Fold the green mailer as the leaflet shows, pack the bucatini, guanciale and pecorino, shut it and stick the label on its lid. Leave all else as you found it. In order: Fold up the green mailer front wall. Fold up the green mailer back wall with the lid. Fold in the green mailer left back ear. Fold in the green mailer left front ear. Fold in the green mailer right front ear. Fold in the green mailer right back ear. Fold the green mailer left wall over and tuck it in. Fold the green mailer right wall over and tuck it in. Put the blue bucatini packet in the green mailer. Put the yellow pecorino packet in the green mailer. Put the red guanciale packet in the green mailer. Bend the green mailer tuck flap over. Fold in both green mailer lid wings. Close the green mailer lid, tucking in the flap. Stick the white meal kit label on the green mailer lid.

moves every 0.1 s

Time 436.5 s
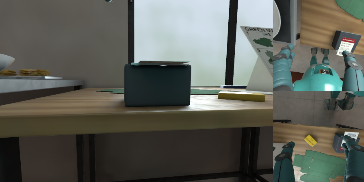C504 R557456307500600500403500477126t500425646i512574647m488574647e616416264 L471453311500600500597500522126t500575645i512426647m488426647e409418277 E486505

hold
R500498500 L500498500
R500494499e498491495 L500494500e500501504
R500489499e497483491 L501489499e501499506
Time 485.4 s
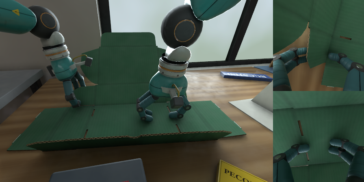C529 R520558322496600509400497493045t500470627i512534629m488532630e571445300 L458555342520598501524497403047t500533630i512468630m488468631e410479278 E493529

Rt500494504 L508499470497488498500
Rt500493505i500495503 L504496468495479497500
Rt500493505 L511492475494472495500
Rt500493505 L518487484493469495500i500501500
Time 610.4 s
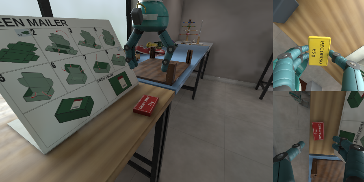C527 R511523342501600500408501540075t500453646i512546647m488546647e582442335 L437524251501600500477500597049t500534645i512468646m488468647e394452191 E454528

R500520499
R501520500
R501520500
R501520500
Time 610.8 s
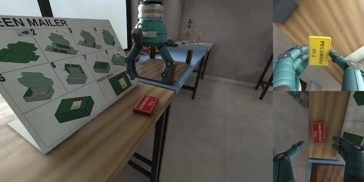C527 R511532342501600500408501540075t500453646i512546647m488546647e580445336 L437524251500600500477500597049t500534645i512468646m488468647e394452191 E454528

R501520499
R501518499
R500511500
hold
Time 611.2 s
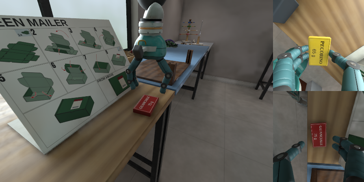C527 R512540341501600500408501540075t500453646i512546647m488546647e578447337 L437524251501600500477500597049t500534645i512468646m488468647e394452191 E454528

hold
hold
hold
R500516500
R500531500500499500500
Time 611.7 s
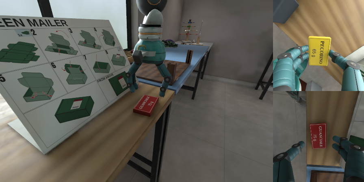C527 R511544341501600500408501540075t500453646i512546647m488546647e577448338 L437524251500600500477500597049t500534645i512468646m488468647e394452191 E454528

R500534500e488512505
R500528501
R500516500
hold
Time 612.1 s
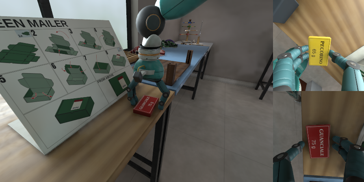C527 R511555341501600500408501539075t500453646i512546647m488546647e573454339 L437525251501600500477500597049t500534645i512468646m488468647e394453191 E454528

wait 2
Rt500504500i500497500m500496500
Rt500505500i500496500
Rm500495500
Rt500504500i500496500m500495500
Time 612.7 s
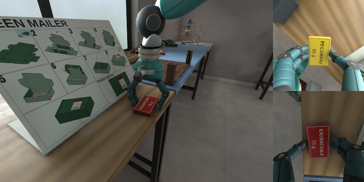C527 R511555341501600500408501539068t500457646i512543647m488542647e573454339 L437524251501600500477500597049t500534645i512468646m488468647e394453191 E454528

Rt500504500i500495500m500495500
Rt500505500m500495500
Rt500505500i500495500m500495500
Rt500505500i500495500m500495500
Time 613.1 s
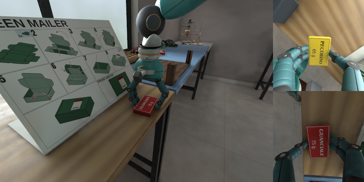C527 R511554341501600500408501539059t500462646i512538647m488537647e573454339 L437524251501600500477500597049t500534645i512468646m488468647e394453191 E454528

Rt500505500i500495500m500495500
Rt500500499i500495500m500500499
Rt500503499i500498499m500498499
Rt500508499i500495499m500494499
Rt500514497i500492498m500490498
Rt500515497i500490498m500489498
Ri500489498m500489498
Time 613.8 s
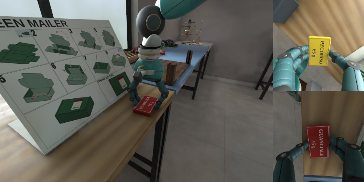C527 R511555341501600500408501539052t500465645i512535646m488535646e573454339 L437524251501600500477500597049t500534645i512468646m488468647e394453191 E454528

hold
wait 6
R500494500
R500486500
R500471500
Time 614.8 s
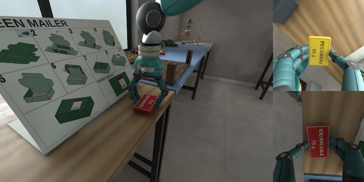C527 R511552341501600500408501539052t500465645i512535646m488535646e574452339 L437524251501600500477500597049t500534645i512468646m488468647e394453191 E454528

R500457501
R500450500
R500451500
R500451500
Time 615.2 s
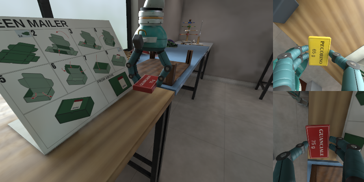C527 R511531342501600501408500540052t500465645i512535646m488535646e581445336 L437524251501600500477500597049t500534645i512468646m488468647e394453191 E454528

R500451500e511482492
R500451500
R500451500
R500451500
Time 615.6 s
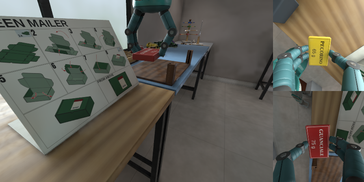C527 R511509342501600501408500540052t500465645i512535646m488535646e585438332 L437524251501600500477500597049t500534645i512468646m488468647e394453191 E454528

R500451500
R500451500
R499455500
R499473500
